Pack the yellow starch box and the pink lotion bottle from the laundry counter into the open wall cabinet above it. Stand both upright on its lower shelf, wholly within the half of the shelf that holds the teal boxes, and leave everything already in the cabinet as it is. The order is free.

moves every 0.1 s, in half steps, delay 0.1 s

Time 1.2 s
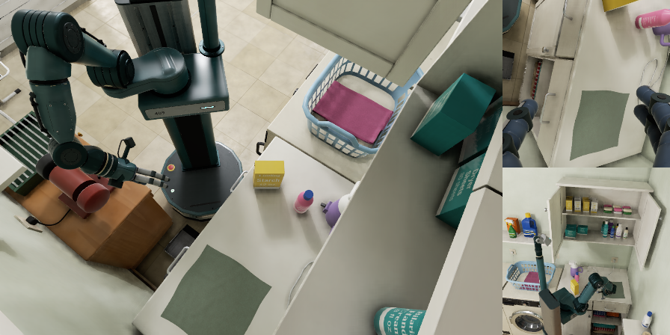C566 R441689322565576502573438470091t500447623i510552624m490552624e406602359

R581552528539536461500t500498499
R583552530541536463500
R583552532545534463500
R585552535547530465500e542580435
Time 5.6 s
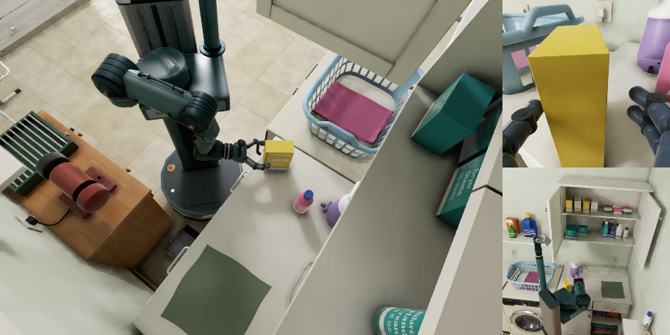C566 R518728366599514501501500400073t500455622i510543623m490543623e467662364

R480500515500502498500
R514500512
R538500505
R548500501e501496518
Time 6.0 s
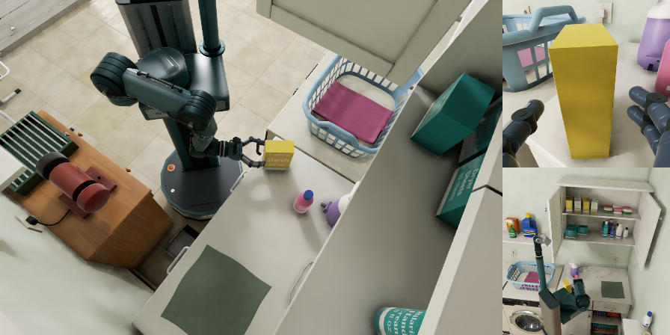C566 R520728368599513500500500400073t500455622i510543623m490543623e468663367

R544500501e485496518
R534498501e490496514
R522498501e496500508
R512500500e496498506
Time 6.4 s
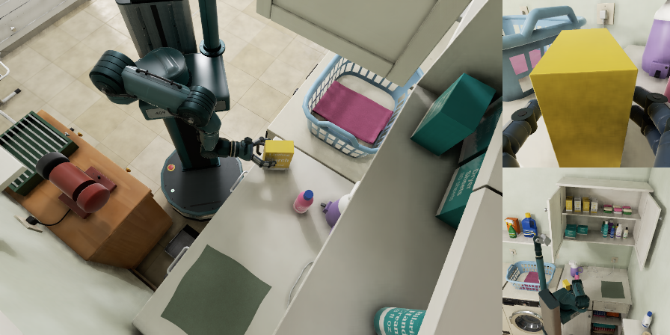C566 R528728368599514500500500400073t500455622i510543623m490543623e467663370

hold
R498498500
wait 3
R496498500
hold
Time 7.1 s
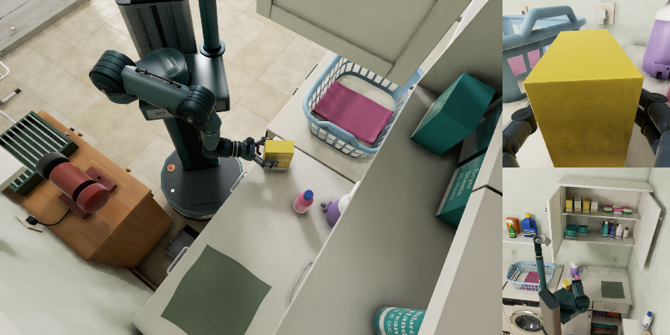C566 R528728368599514500500500400073t500455622i510543623m490543623e466663370

R496498500
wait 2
Rt500502500i500499500m500499500
Rt500505500i500495500m500495500
hold
Ri500495500m500495500
Rt500502500i500495500m500495500
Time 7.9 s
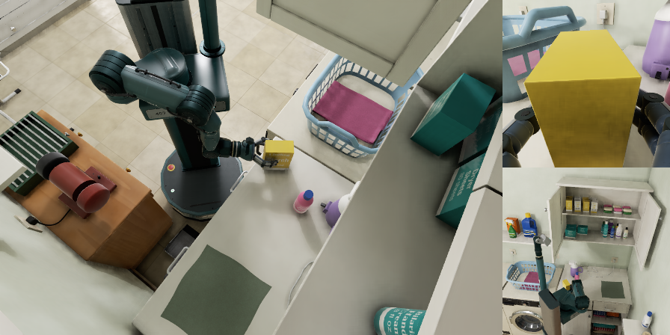C566 R528728368599514500500500400065t500460622i510539623m490539623e466663370

Ri500495500m500495500
Rt500502500i500495500m500495500
Rt500503500i500495500m500495500
Rt500503500i500495500m500495500
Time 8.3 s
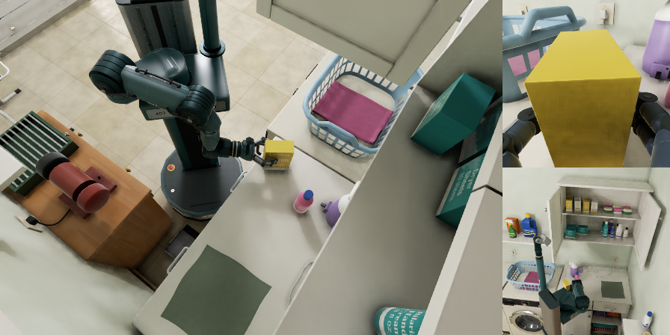C566 R528728368599514500500500400057t500462622i510533623m490533623e466663370

Rt500504500i500495500m500495500
Rt500505500i500495500m500495500
Rt500505500i500500499m500500499
Rt500505500i500501500m500501500
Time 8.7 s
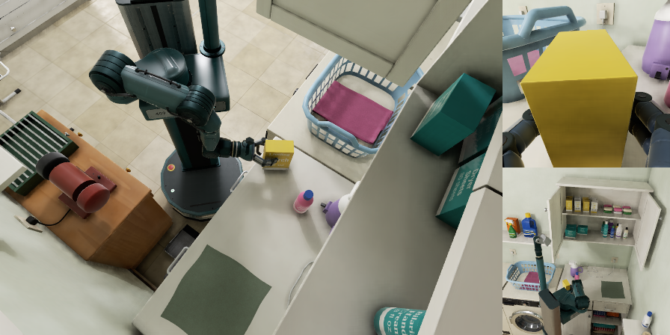C566 R528728368599514500500500400048t500467622i510530623m490530623e466663370

Rt500505500
Rt500501500i500499500m500499500
Rt500515497i500487498m500487498
Rt500528490i500476494m500476494
Rt500535485i500471491m500471491
hold
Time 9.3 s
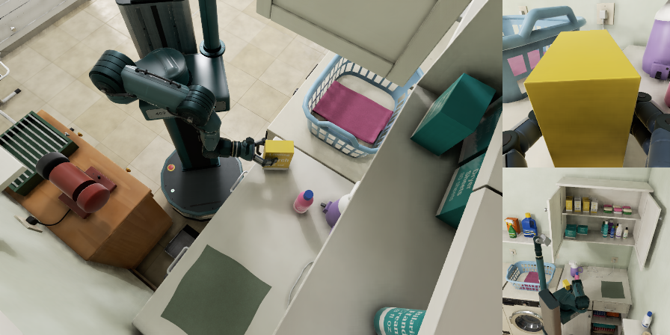C566 R528728368599514500500500400043t500471622i510529623m490529623e466663370

R494490496t500535484i500470490m500470490
R488476490
R485456480
R479438471
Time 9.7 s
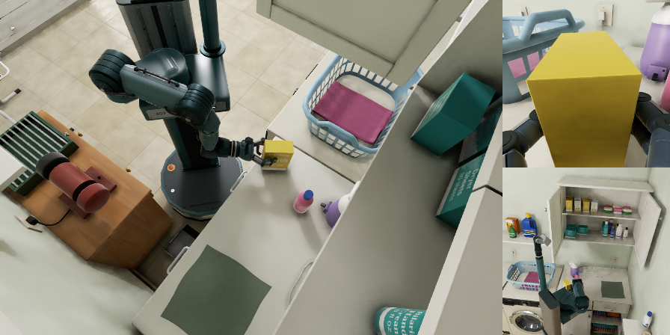C566 R526723366599514500500500400042t500472622i510529623m490529623e465658368

R481420465
R485406460
R499398458
R515394460500502500500
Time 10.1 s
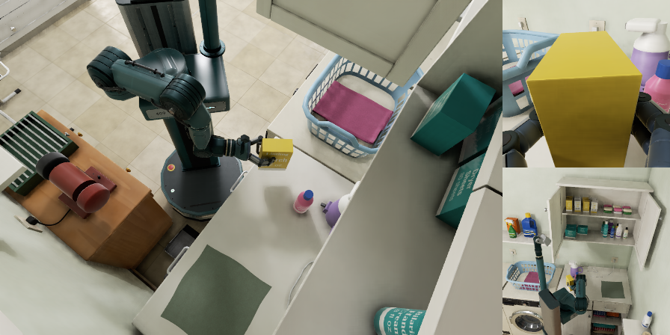C566 R524705357599514500500500400042t500472621i510529623m490529623e459640362

R529390463
R537388465500504498500
R537388465
R533388459
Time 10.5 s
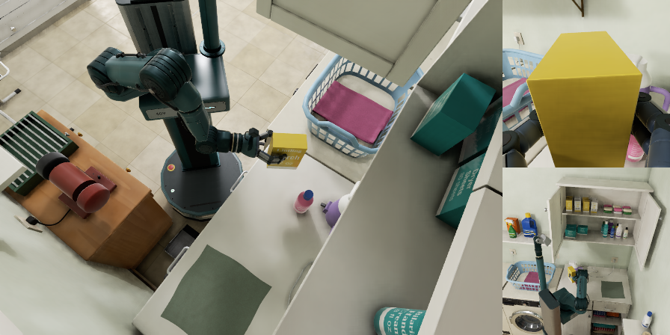C566 R531682349599514498498501400042t500472621i510529623m490529623e453622363

R521390451498502500500
R506394440
R488400432500502498500
R474406423
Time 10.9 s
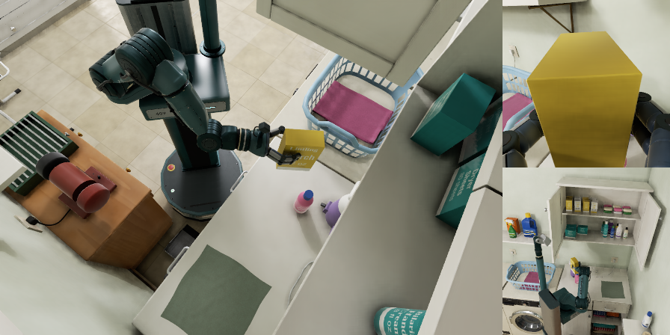C566 R534659337599515497497500400042t500472621i510529623m490529623e444610362

R462416419
R453424415
R449426414
R449426414
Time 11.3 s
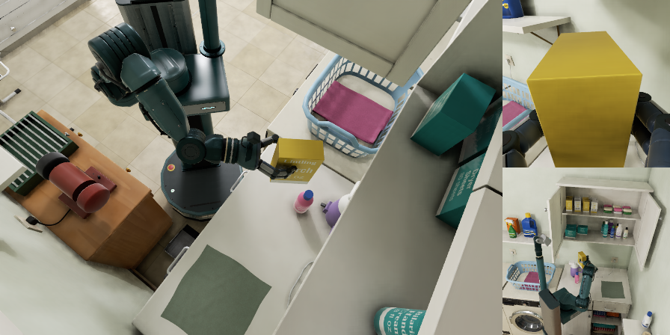C566 R525643318599514497497500400042t500472621i510529623m490529623e436605357

R452422421500504500500
R460414427500510500500
R472406443500520498500
R485402462500530498500
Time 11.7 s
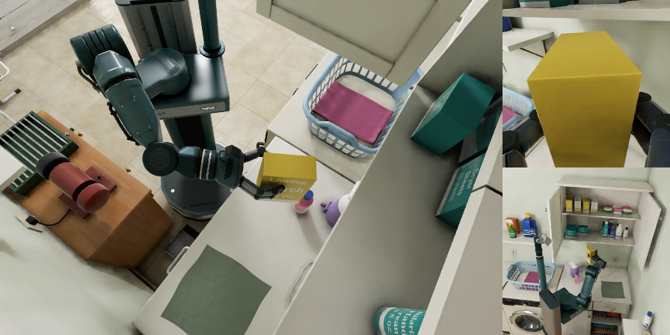C566 R516625302598515489489500401042t500472621i510529623m490529623e431602355

R495410478498534498500
R500424486498530498500
R502446492500522498500
R500464494500516500500
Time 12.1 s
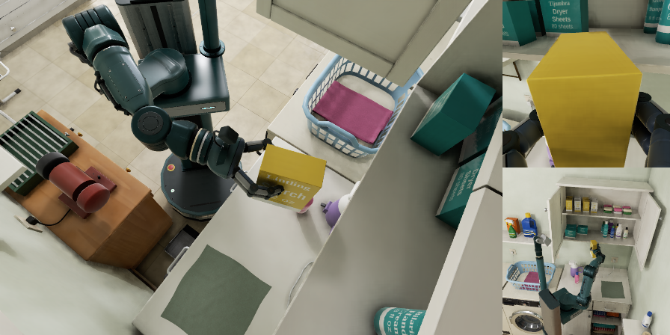C566 R516610297594514469469500405042t500472621i510529623m490529623e429598362

R498478498
hold
hold
R498498502500500498500
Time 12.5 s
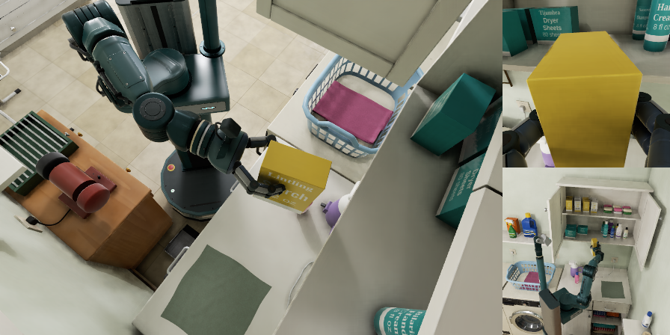C566 R516607297593515466465500406042t500472621i510529623m490529623e429597363

R498498502
hold
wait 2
R496496504
R496496506
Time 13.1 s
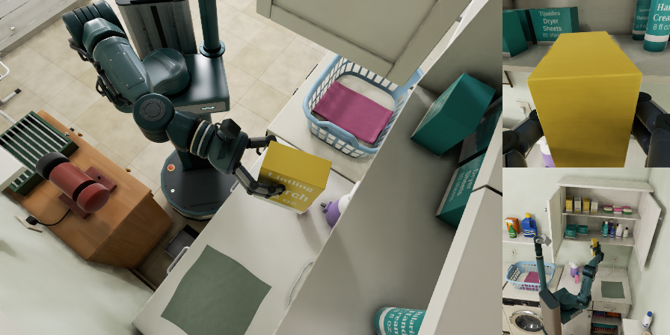C566 R516607296593514466465500406042t500472621i510529623m490529623e429597362

hold
hold
hold
R498496504e498498498
R498486504e498488500
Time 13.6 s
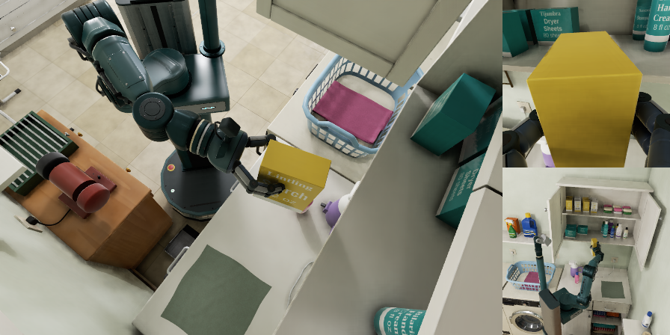C566 R516607297593514466465500406042t500472621i510529623m490529623e429597363

R496470504t500534486e500472500
R498456502e502462500
R498446502e502458500
R498450502e500460500
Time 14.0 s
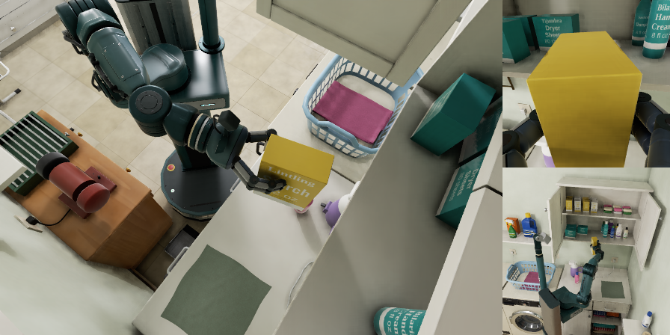C566 R516600297593514466466500406042t500472622i510529623m490529623e429590363

R498454504e500460500
R496458504e500460500
R496458504e500462500
R498462502e500464498
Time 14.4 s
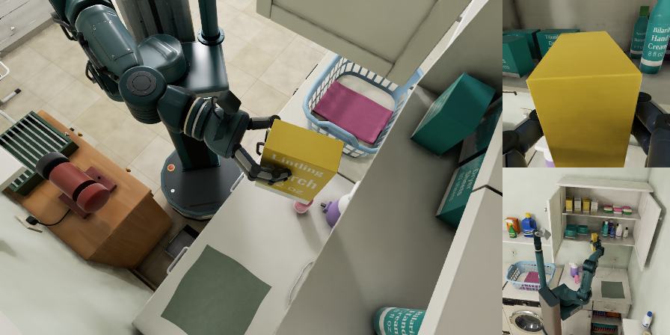C566 R516591297593514466465500406042t500472622i510529623m490529623e429581363

R498460502e500462498
R496462502e500460500
R496474504e500466500
hold
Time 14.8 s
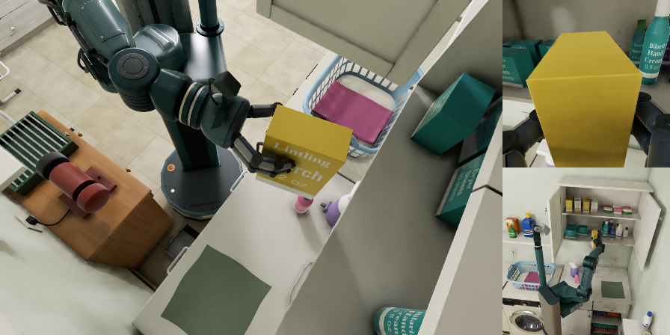C566 R516584297593514466465500406042t500472622i510529623m490529623e429573363

hold
hold
hold
hold
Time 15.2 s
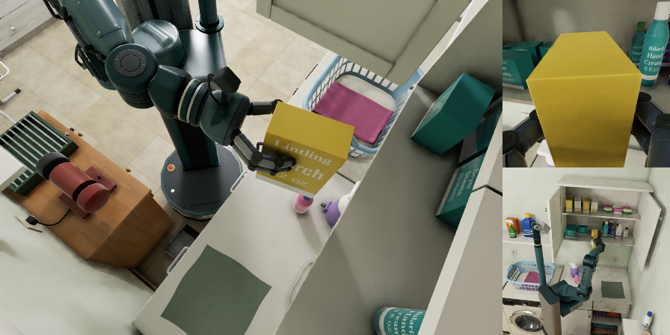C566 R516583297593514466465500406042t500472622i510529623m490529623e429573363

R512496496500502500500
R530498487500506500500
R553500476498508498500
R569500466498510498500
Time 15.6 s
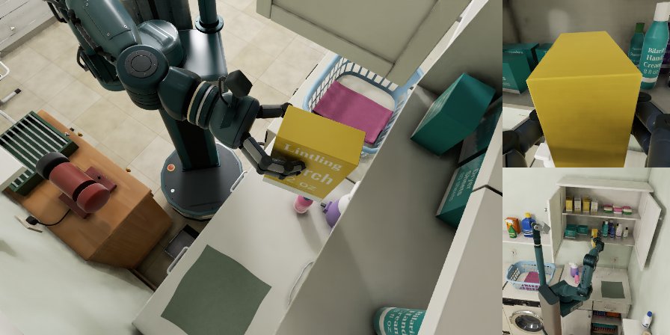C566 R522583293592514463462500407042t500472622i510529623m490529623e434574359

R579500460500512500500
R583500460500512500500
R583498460500512498500
R581496460498514498500
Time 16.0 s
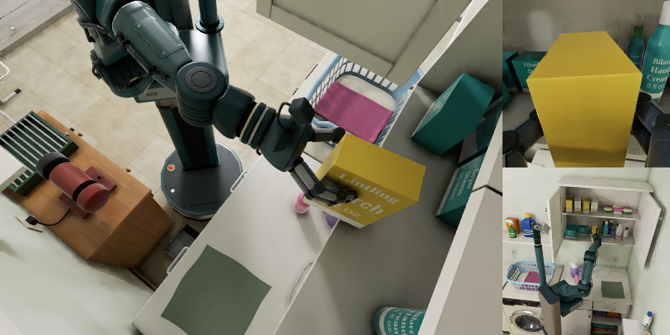C566 R540584284588514456455500411042t500472622i510529623m490529623e450578351

R581496460498514498500
R581498460498512498500
R575504462500512498500
R563510468500512498500
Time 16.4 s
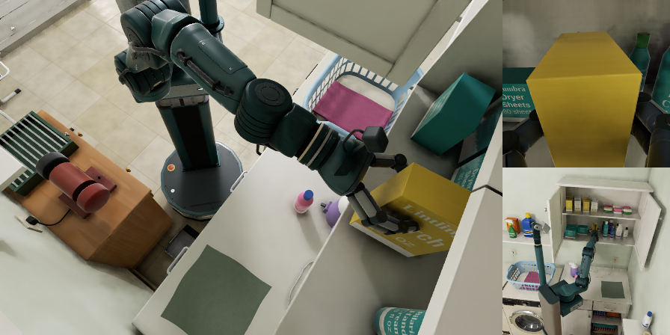C566 R558585274584514448448500415042t500472622i510529623m490529623e469582345

R537516481
R512518492498504500500
R494510498
R492502504
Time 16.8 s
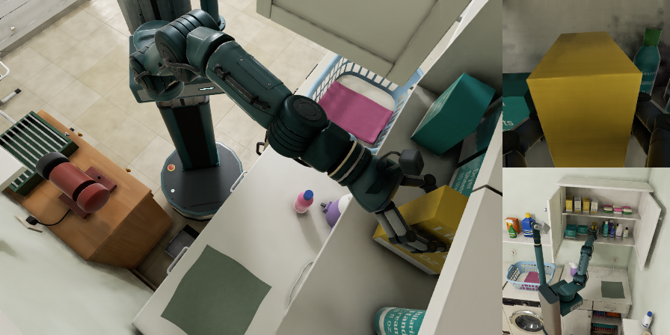C566 R564589271582514445445500417042t500472622i510529623m490529623e475586343

hold
hold
hold
hold
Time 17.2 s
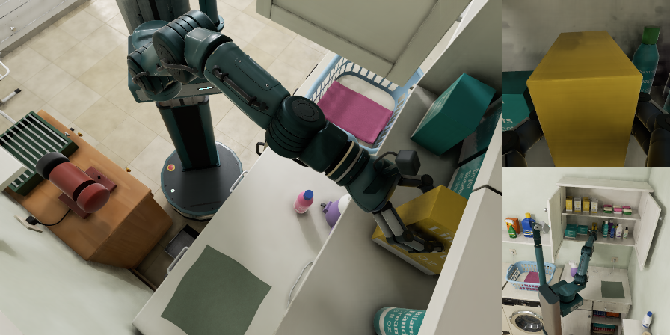C566 R564589271582514445444500417042t500472622i510529623m490529623e475586343

R494500502t500518495i500484496m500484496
Rt500501500i500499500m500499500
Rt500499500i500501500m500501500
R496498504t500498500i500503500m500503500
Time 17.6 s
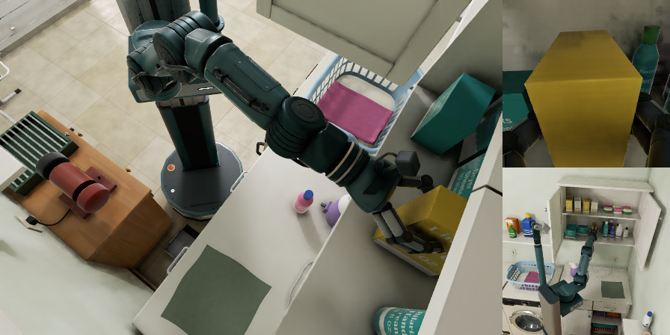C566 R564590271582514445444500417048t500469622i510531623m490531623e475586343

Rt500498500i500503500m500503500
Rt500495500i500505500m500505500
Rt500495500
hold
Ri500501500m500501500
